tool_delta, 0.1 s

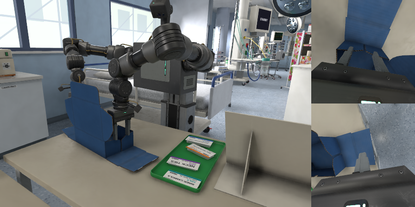R -432 367 1087, -1 95 -30, -75 19 63, 0. L -141 373 832, -1 100 0, -65 0 -76, 59. Base. Camera 459, 1 27 96, 100 -2 0

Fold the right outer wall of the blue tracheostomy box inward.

R502544518507491502500 L501501507501500500501
